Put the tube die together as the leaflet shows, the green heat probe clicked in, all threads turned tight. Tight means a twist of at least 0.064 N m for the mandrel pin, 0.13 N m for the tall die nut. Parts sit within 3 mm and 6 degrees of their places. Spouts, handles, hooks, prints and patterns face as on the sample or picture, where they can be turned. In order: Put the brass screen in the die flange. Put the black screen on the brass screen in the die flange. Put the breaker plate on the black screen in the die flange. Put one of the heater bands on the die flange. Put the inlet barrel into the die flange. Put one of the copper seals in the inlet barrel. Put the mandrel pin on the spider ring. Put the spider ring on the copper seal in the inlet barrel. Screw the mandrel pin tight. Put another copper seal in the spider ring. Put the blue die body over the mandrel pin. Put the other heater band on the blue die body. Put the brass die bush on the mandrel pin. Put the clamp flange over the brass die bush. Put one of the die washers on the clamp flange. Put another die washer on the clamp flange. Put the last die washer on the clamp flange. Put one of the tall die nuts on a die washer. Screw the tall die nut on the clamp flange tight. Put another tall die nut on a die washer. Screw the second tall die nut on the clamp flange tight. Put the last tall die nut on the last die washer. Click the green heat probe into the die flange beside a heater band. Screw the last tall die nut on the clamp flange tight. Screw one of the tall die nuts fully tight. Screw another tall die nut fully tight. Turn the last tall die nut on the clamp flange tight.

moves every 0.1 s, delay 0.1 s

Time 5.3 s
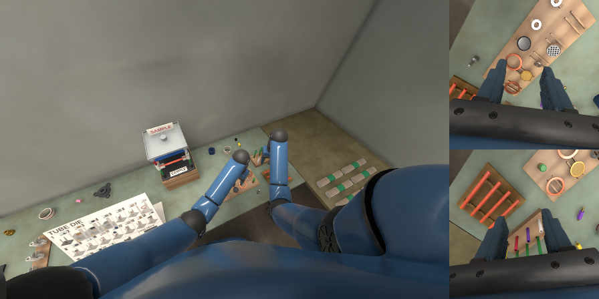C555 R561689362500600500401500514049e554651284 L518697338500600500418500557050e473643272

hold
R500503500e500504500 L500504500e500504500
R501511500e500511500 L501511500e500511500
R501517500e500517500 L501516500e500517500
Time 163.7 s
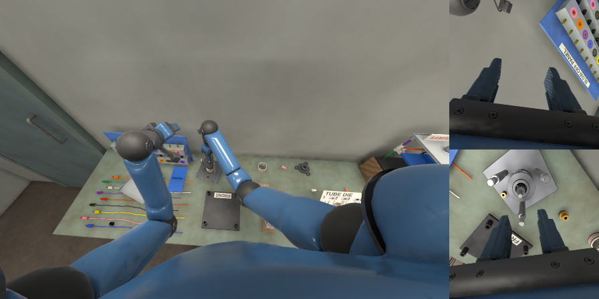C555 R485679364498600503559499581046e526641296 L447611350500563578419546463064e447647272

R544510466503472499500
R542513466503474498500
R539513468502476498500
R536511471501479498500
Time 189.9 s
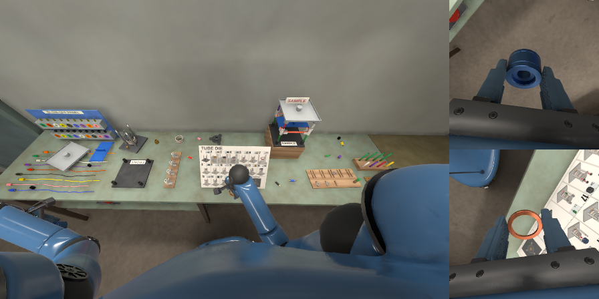C555 R512686317495600508441491580048e555656250 L320684275500600500563500422049e395638250

B493512510
B494509507
B496506505
hold
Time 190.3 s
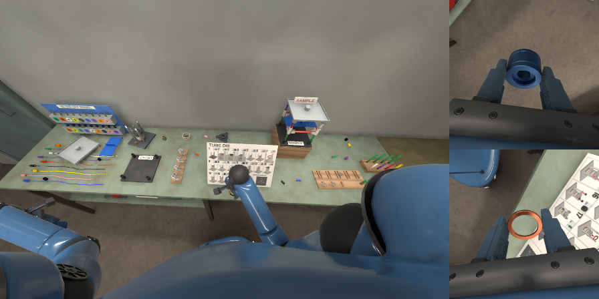C555 R512686317495600508441491580048e555656250 L320684275500600500563500422049e395638250

B500502501
B502507500
B504514500
R498499500 B505522500
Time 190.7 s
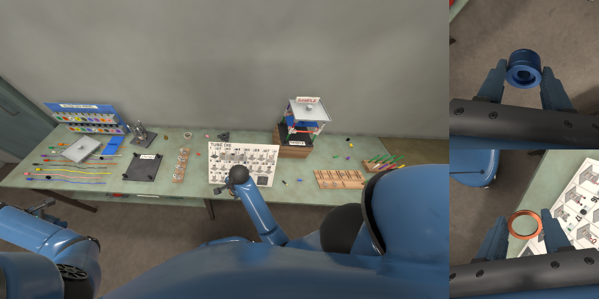C555 R511686317495600508441491580048e554656250 L319683275500600500563500422049e393638250

B507530500
B509538500
B511543500
B512548500
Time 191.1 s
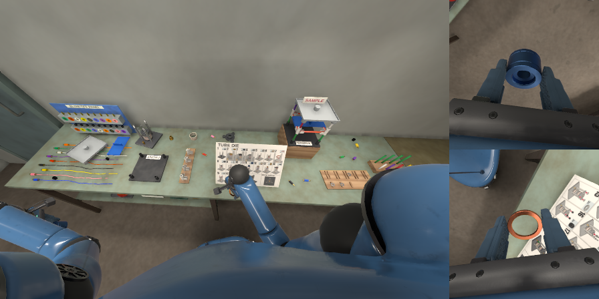C555 R511686317495600508441491580048e554656250 L319683275500600500563500422049e394638250

B513551500
B514555500
B514557500
B515559500
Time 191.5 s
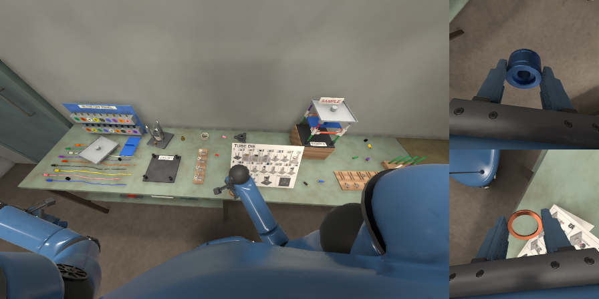C555 R511686317495600508441491580048e554656250 L319683275500600500563500422049e394638250

B515560500
B515560500
B514558500
B514555500
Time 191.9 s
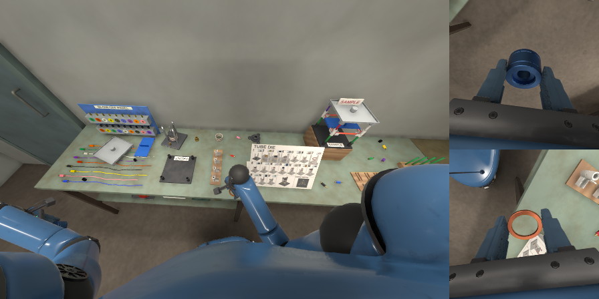C555 R512686317495600508441491580048e555656250 L320684275500600500563500422049e395638250

B513552500
B512547500
B510542500
B509536500
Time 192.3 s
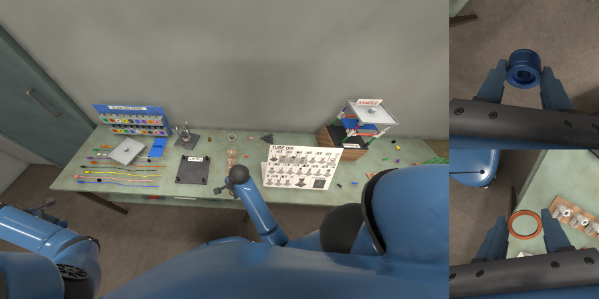C555 R512686317495600508441491580048e555656250 L320684275500600500563500422049e395638250

B508530500
B506522500
B503515500
B501507500
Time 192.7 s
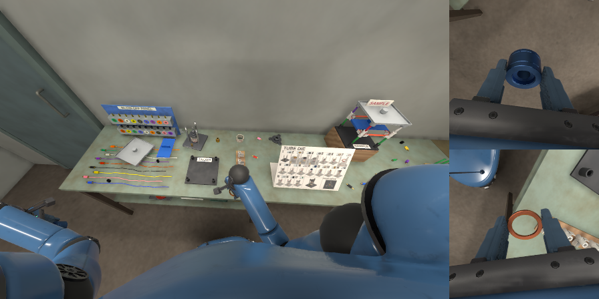C555 R512686317496600508441491580048e556656250 L320684275500600500563500422049e395638250

B502502500
B506500500
B510502500
B515504500
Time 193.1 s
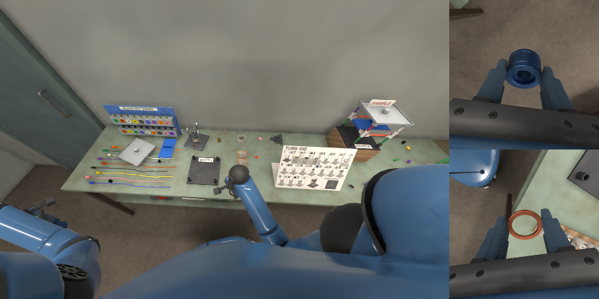C555 R511686318495600508441491580048e554656251 L319683276500600500563500422049e394638251

B520506500
B525507500
B528508500
B531508500
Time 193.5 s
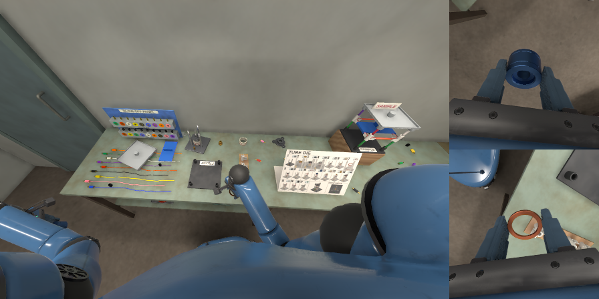C555 R511686317495600508441491580048e555656250 L319684275500600500563500422049e394638251

B533508500
B535509500
B537510500
B538510500
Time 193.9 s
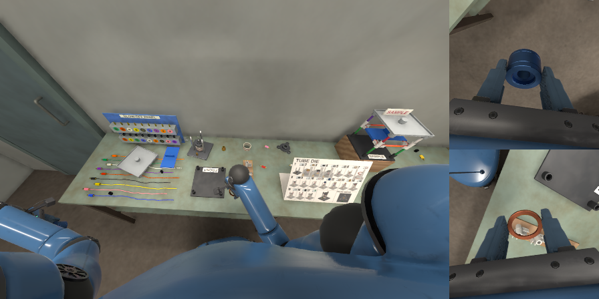C555 R511686317495600508441491580048e554656250 L319683275500600500563500422049e394638250

B539510500
B539510500
B539510500
B537509500
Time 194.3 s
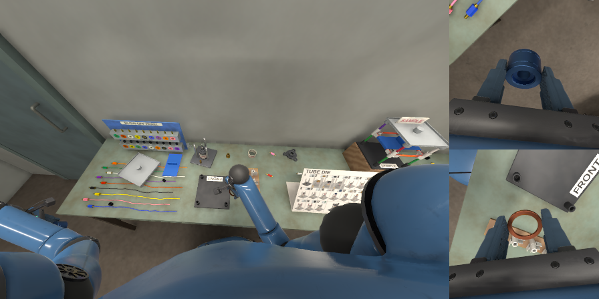C555 R512686317495600508441491580048e555656250 L320684275500600500563500422049e395638250

B535509500
B532508500
B529508500
B526507500
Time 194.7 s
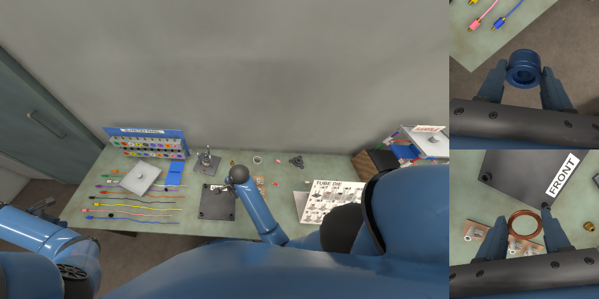C555 R511686317495600507441491580048e555656250 L319684275500600500563500422049e394638250

B522506500
B518505500
B514503500
B509502500
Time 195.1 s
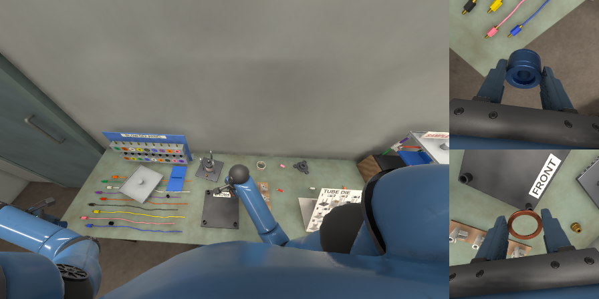C555 R512686317495600507441491580048e555656249 L320684275500600500563500422049e395638250

B504501500
hold
hold
R497498504501495500500
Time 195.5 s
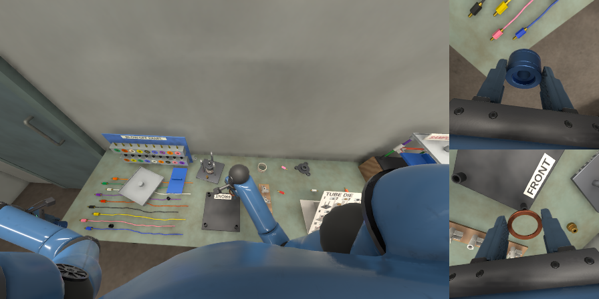C555 R511686317495600507441491580048e555656250 L319684275500600500563500422049e394638250

R493497512501488500500
R486495523502478499500
R479492533503469498500
R475490539504462498500
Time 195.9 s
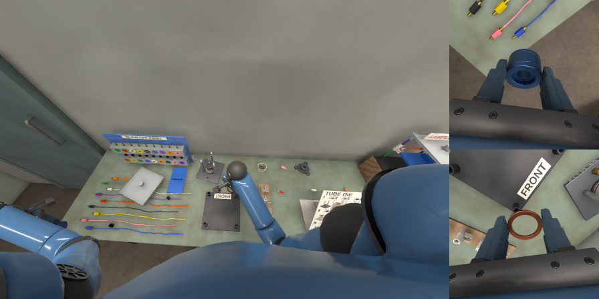C555 R508685323494599508427490568048e551656256 L319683275500600500563500422049e394638251

R473488542504459497500
R472488543504457496500
R472489542503457496500
R473494543501457496500
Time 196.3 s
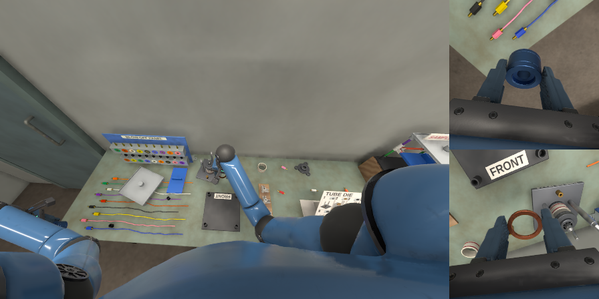C555 R496681341493599510401492513048e540653273 L319683275500600500563500422049e394638250

R473499543500459495500
R475506540499462495500
R478510534498466496500
R485509524498476497500
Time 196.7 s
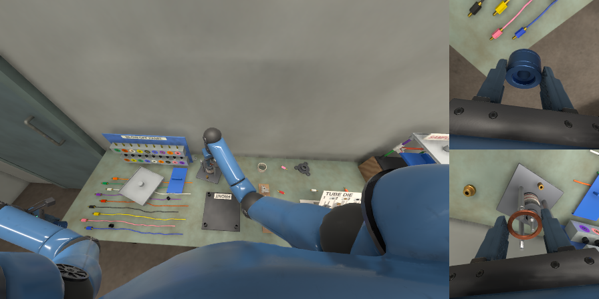C555 R484680359496600505412499452048e528644292 L319683275500600500563500422049e394638250

R491506514499486498500
R496503506500493500500
hold
R502499499500500500500
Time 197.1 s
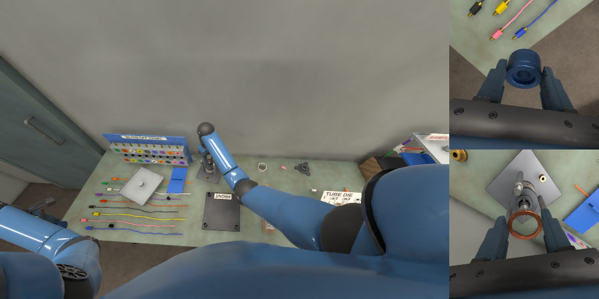C555 R478683367498600502427500432048e523638299 L319684275500600500563500422049e395638250

hold
R500501500
R500505500
R500511500
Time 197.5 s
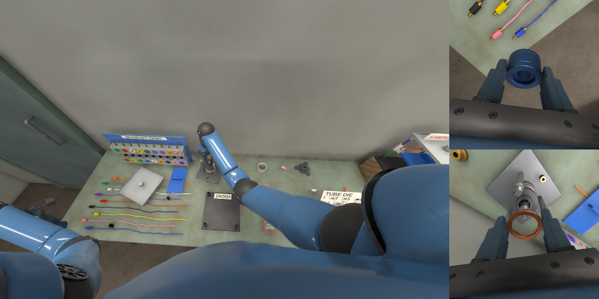C555 R478684367498600502427500431048e523638299 L319683275500600500563500422049e394638250

R501521500
R501529500
R501531499
R500528499
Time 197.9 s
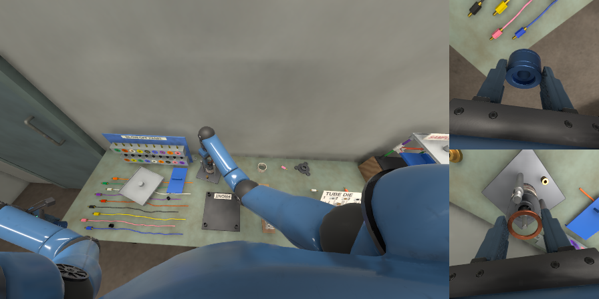C555 R478692367498600502427500431048e523639299 L319683275500600500563500422049e394638250

R500521499
R501514500
R501509500
R500507500
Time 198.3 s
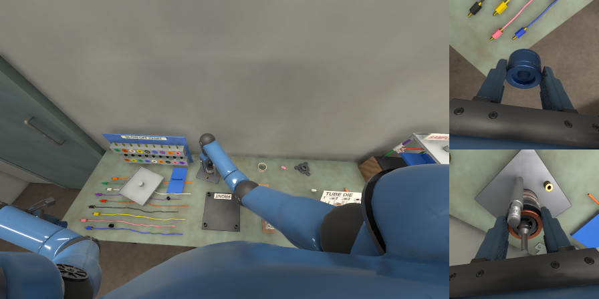C555 R478703367498600502427500431048e523639299 L319683275500600500563500422049e394638250

hold
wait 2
R501502499500500500510
R501502499500500500506
hold
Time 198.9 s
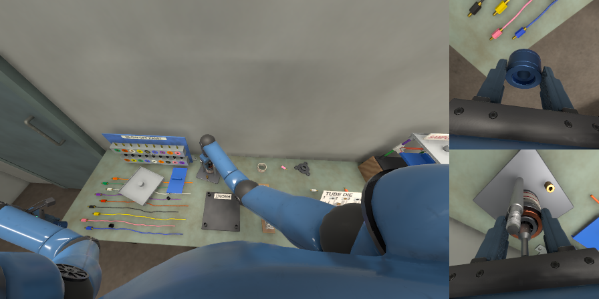C555 R478704367498600502427500432048e523639299 L319683275500600500563500422049e394638250

hold
hold
hold
R501498499 L504498502500501500500
R501491499 L509497505500502500500
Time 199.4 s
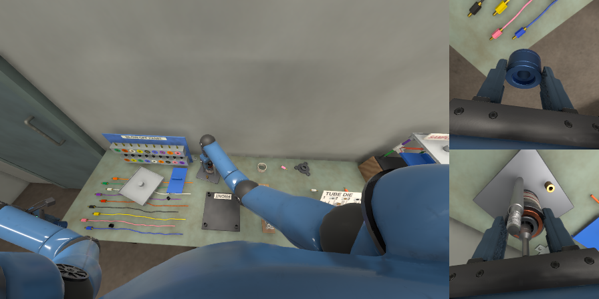C555 R478704367498600502427500432054e523639299 L319683275500600500563500422049e394638250

R500478500 L519497511501505501500
R500464500 L532496518502508502500
R504456500500501500518 L541495523502510502500
R510454500 L546495526502511502500
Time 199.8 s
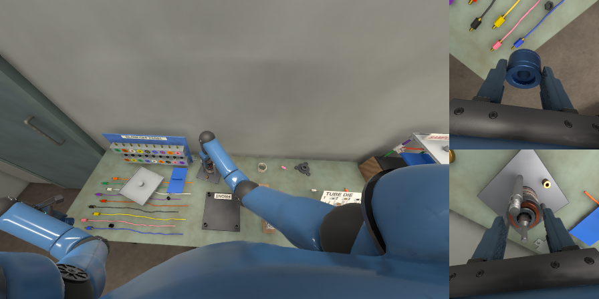C555 R478695367498600502427500431054e524639298 L328683280498600501557502418049e401642251

R522462501499503501500 L547495528502512502500
R538476501498506502500 L547495528502512503500
R550490502497509501500 L547495527502512503500
R554500502497510501500 L547495527501512503500
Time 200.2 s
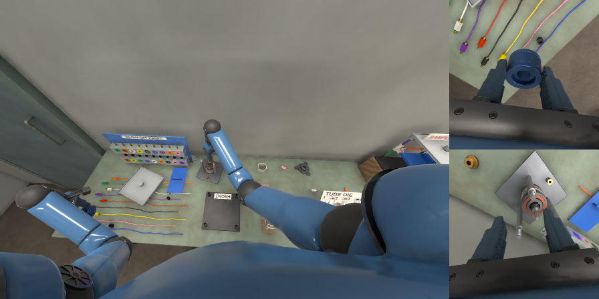C555 R488679367497600501424498435054e528640299 L348681293495600505541507409049e416649251

R552509503498511500500 L547495527501512503500
R549520504499514499500 L547495527502513502500
R546526504500516498500 L547495527502513502500
R545530504500516498500 L546495527501513503500
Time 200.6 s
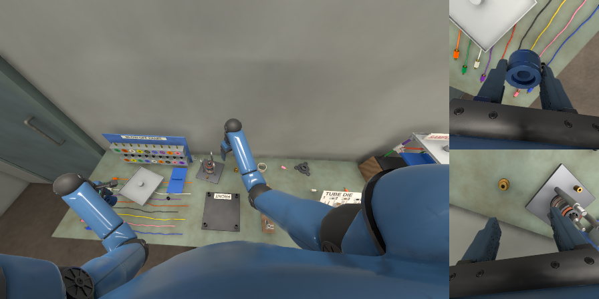C555 R510683369496600499413496450072e537644296 L368679305491599508523510403049e427652250

R542531504500516498500 L546495527501513503500
R539529504500515498500 L547494527501513503500
R531524503501512498500 L547494527501513503500
R521516502501508498500 L547494527500512503500
